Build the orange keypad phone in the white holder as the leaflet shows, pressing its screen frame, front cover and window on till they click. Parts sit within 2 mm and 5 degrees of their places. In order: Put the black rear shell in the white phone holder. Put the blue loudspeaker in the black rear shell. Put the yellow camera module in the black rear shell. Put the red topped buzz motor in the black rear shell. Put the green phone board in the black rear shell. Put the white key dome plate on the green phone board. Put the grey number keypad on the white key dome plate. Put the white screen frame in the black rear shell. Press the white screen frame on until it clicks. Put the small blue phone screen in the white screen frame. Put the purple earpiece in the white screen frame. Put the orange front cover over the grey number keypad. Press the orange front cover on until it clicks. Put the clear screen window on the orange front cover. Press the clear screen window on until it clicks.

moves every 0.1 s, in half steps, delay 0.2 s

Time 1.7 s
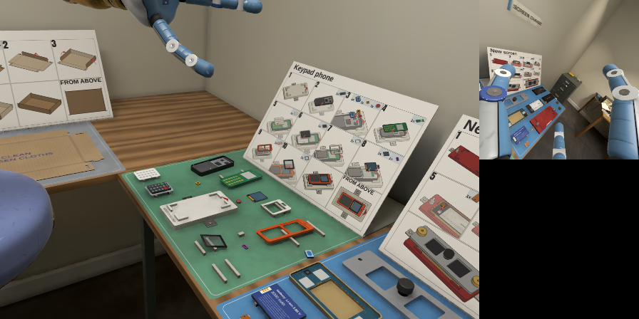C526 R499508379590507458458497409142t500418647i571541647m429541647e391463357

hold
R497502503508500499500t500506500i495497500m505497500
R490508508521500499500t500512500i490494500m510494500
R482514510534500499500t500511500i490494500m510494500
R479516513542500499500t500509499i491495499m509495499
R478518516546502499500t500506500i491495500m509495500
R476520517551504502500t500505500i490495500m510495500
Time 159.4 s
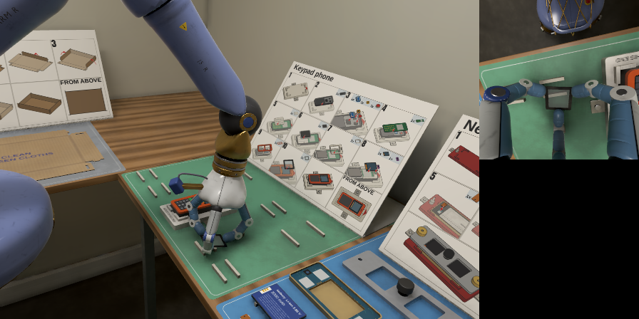C526 R497616400485598488514514598043t500469633i525514632m474514632e454494391

R503488501
R503484503t500503499i495497498m505498498
R503480503
R503480503
R503480503
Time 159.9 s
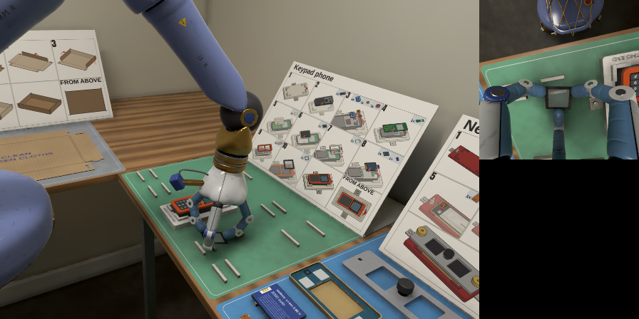C526 R497613400485598488514514598042t500470632i525514633m475514632e453493391

R503480503
R503486501
hold
hold
hold
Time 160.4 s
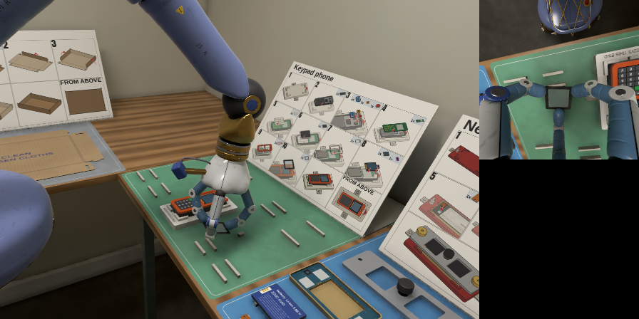C526 R498608401485598488514514598042t500470633i525514633m475514632e451490390

R495486516504496499500
R489472537507490496500
R484468560508486491500
R482476578509484490500
R483488586511482490500
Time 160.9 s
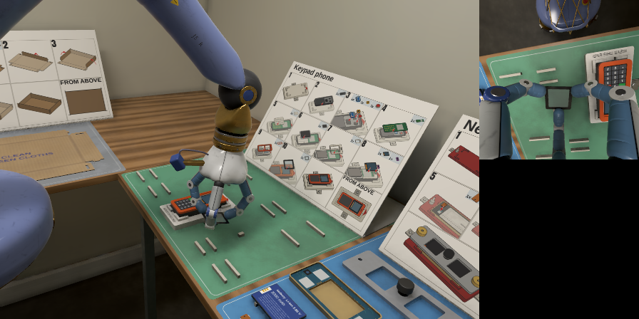C526 R497605407488599490509511599042t500470633i525514633m475514632e449488390

R483498586511482490500
R484510571511484490500
R486522553509488490500
R493526528
R499524509501496497500
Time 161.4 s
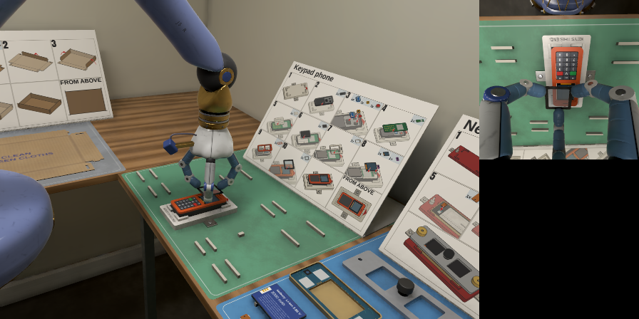C526 R492605429499600499494501600042t500470633i525514633m475514632e444486397

R500516500502498499500
hold
hold
hold
R500502500
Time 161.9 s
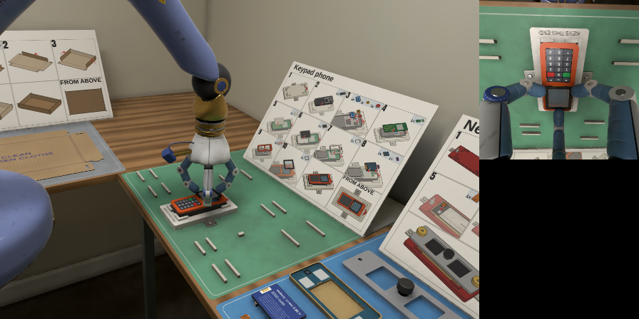C526 R492609430500600500492500600042t500470633i525514633m475514632e445487397

R502504499
R502506499
R502506499500502500500
R502504499
R500504500
hold
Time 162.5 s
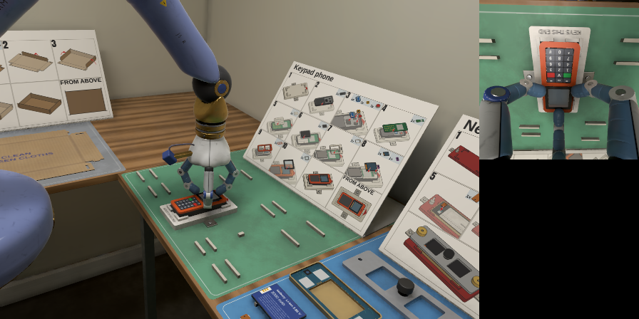C526 R492610430500600500493500600042t500470633i525514633m475514632e446488398

R500502500
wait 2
Ri495498499m504498499
Rt500500501i499500500m501500500
R500500500t500498500i503502502m497502502
Rt500497502i504503502m495503502
Rt500496501i505503502m495504502
Rt500497502i506504503m494504503
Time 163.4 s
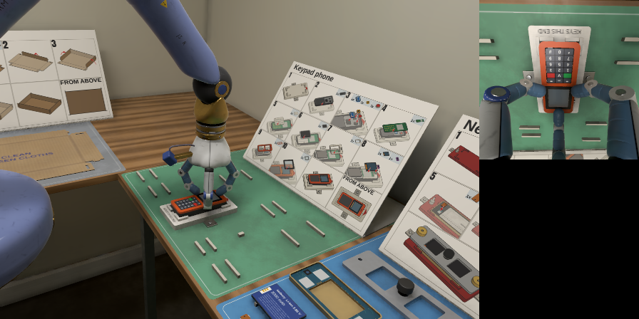C526 R492610430500600500493500600043t500469633i525514633m475514633e446488398

hold
Ri505503502m496503502
Rm496503502
R503502501t500499500i504502502
Ri503502502
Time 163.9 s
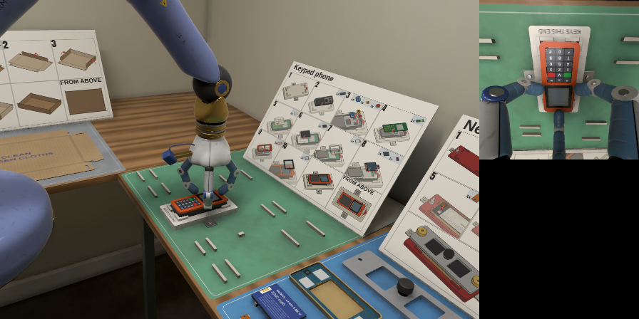C526 R492610430500600500493500600051t500466635i529517634m471517635e446488398

R503502501
R501500502
Rt500501500i501502501
R501500502i499500500m498501501
R500496500i498499499
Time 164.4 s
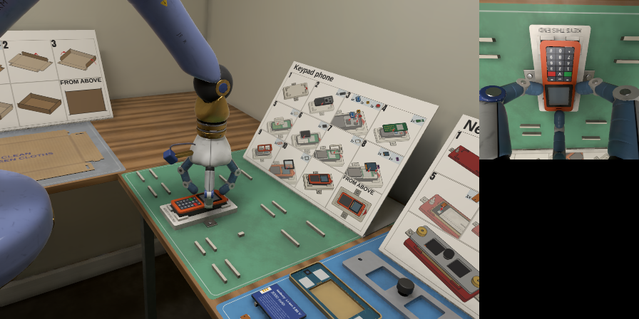C526 R493609430500600500493500600055t500465635i532518636m469518635e446488398

R500492500t500506498i494496497m505497498
R500488500t500511498i489494497m511493497
R502486499i489494498m511493497
R502486499i492495498m508495498
R500484500i495497499m506497499
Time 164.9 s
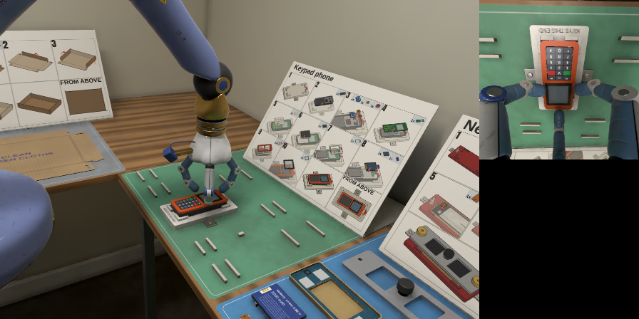C526 R493607430500600500493500600040t500474633i525515634m475514634e445487397

R498484501t500503500i495497500m505497500
R500488500t500505500m505498500
Rt500504500i497498500m504498500
Rt500504500
Rt500500499i497498498m503498498
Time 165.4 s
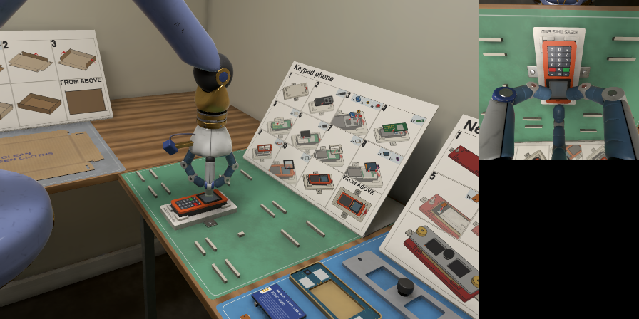C526 R493604430500600500493500600022t500481633i516510633m484509633e443486396

Rt500501500i499499500m500499500
R500504500t500501499i498499499m502499499
R500512500t500503499i496498498m504498498
R500518500t500501500i501500500m499501500
R500520500t500500501m498501501
R500520500t500499501i502501502
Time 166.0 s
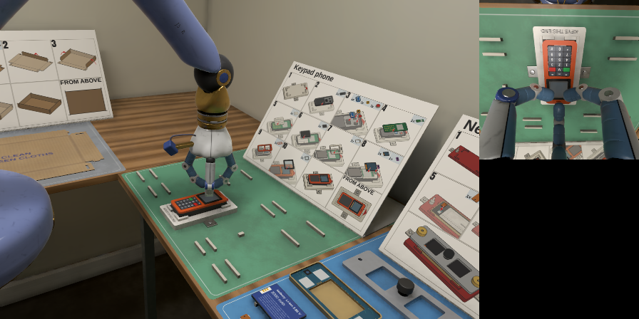C526 R493606430500600500493500600013t500484632i512507631m488507631e444487397

R500518500i501501501
R500514500
hold
R499504498500504500500
R500504500498508501500
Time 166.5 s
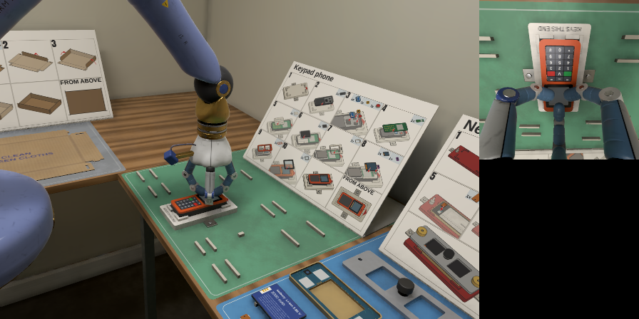C526 R493610431500600500493500600017t500483632i514508632m486508632e446489398

R500502500498508501500
R500502500500504500500t500499501i500500501
R500504500
R500508500m499500501
R499512498
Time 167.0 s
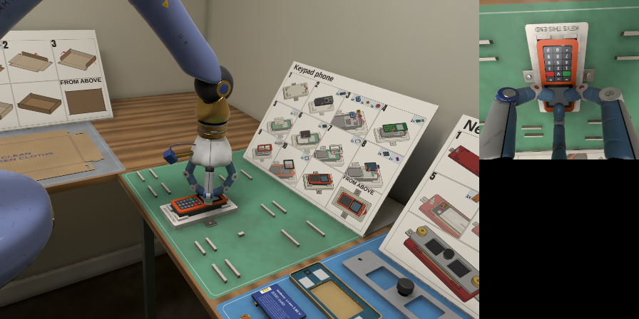C526 R493610431500600500498500600017t500483632i514508632m486508632e446489398

R499516498
R500518500i501501502
R500516500t500499502m499500502
R500514500
R499510498t500498503m498501503
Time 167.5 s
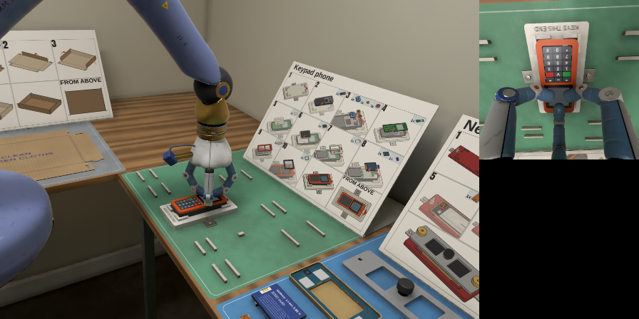C526 R493611431500600500498500600016t500484631i513508631m486508631e446489399

R499506498i502502503
R498502501t500498503i503502503m498501503
R498502501500496500500t500497503i503502503
R500502500500488500500i503502503m497501503
R499504498500486500500
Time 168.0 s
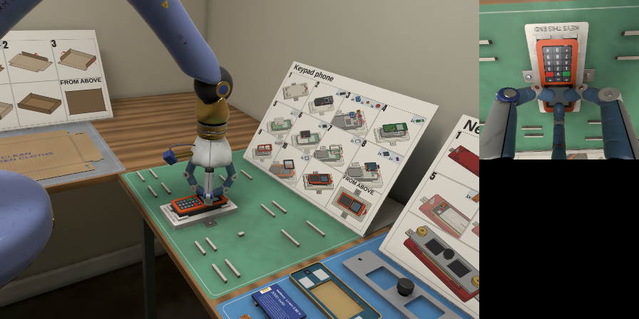C526 R493610431501600500497500600016t500484633i514508633m486508633e446489398

hold
R500502500m498502501
R500496500
R500488500i502501501
R497480499t500500499i501500500m500500499
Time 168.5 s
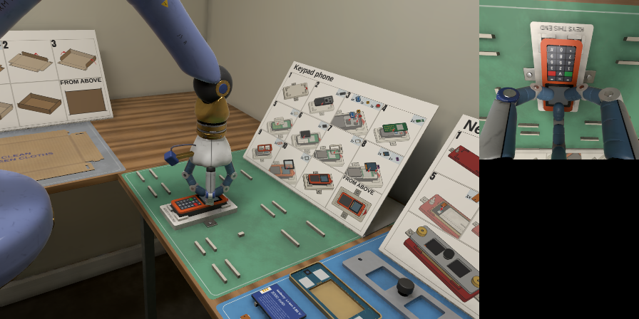C526 R493610431501600500491500600020t500482634i515509634m484509634e446488398

R499478498500498500500t500501498i499499498m501499498
R500480500
R500486500t500501499m501499499
hold
Rm501500500
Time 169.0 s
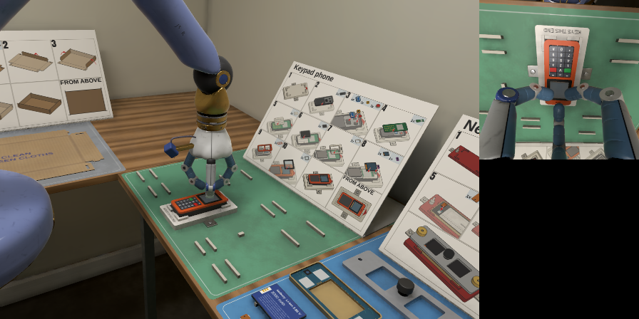C526 R493605430501600500490500599019t500483633i515509633m485509632e444486396

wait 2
R500472500501500497500t500494500i505503500m495503500
R497440499504500492500t500489500i510506500m490506500
R489414493511500483500t500485502i514508502m486508503
R481402487517500475500t500485507i516509509m484509510
R468400479521500468500t500484513i516509513m487508512
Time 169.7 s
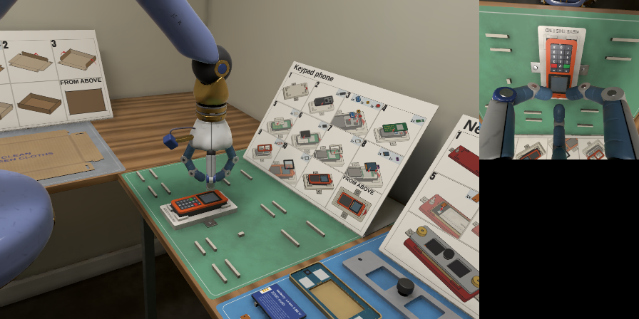C526 R493596430505600502490498599032t500475633i521512633m480512632e436478392

R457404474521500463500t500483511i516509511m483510511
R454412471523500463500t500482507i515509506m484509506
R456422470522500465500t500483502i515509502m483510502
R464440476517500469500t500482500i516509500m483509500
R473456484513500477500t500480499i516509499m483509499
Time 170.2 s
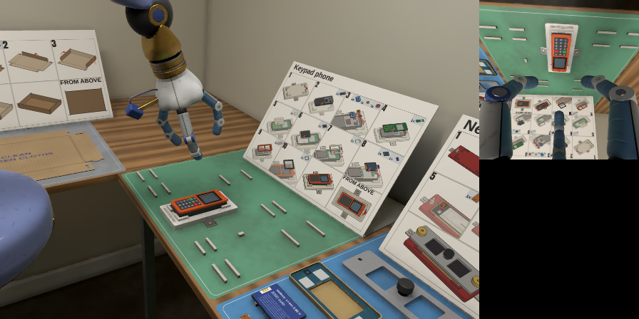C526 R484570425536590522486482597087t500449647i545526647m455526647e403463375

R487478492508500487500t500483500i516509500m484509500
Rt500485501i514508500m486508500
hold
Rt500493500
Rt500497499
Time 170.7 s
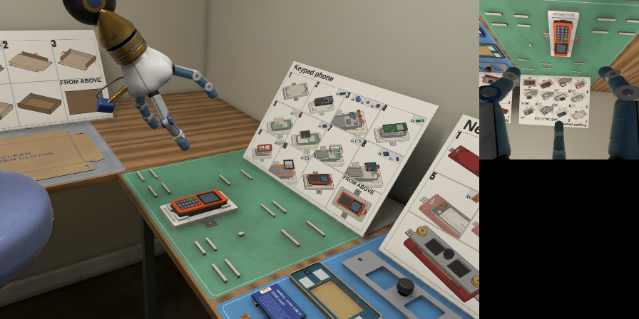C526 R480562422550582529483476596142t500422647i569540647m430540647e392462370

Rt500499499
hold
hold
hold
hold
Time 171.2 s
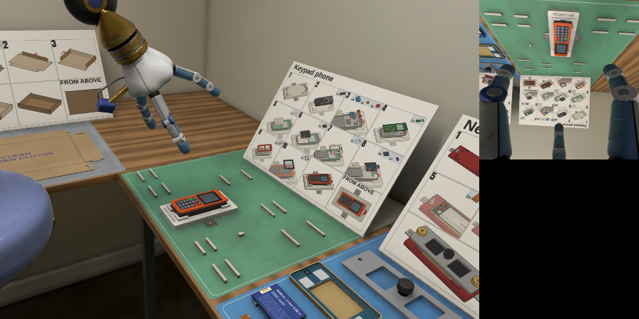C526 R480562422550582529483476596142t500418647i571541647m428541647e392462370

hold
hold
hold
hold
hold
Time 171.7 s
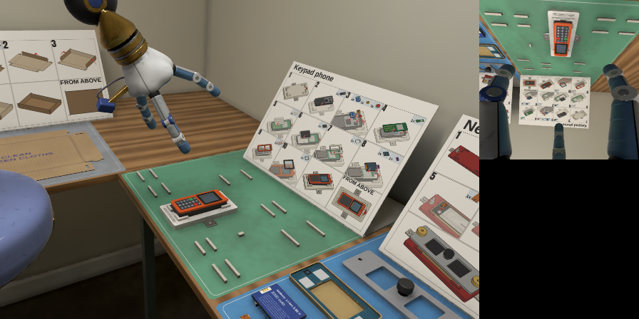C526 R480562422550582529483476596142t500418647i571541647m429541647e392462370

hold
hold
hold
hold
hold
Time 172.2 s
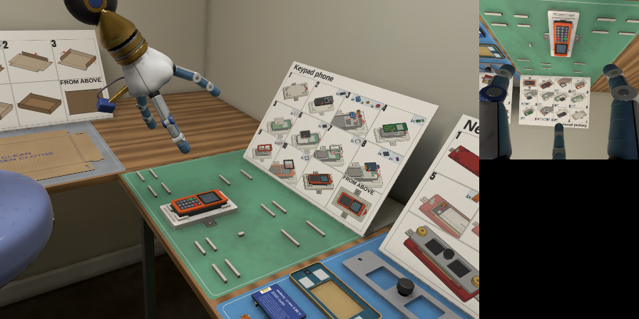C526 R480562422550582529483476596142t500418647i571541647m429541647e392462370

done
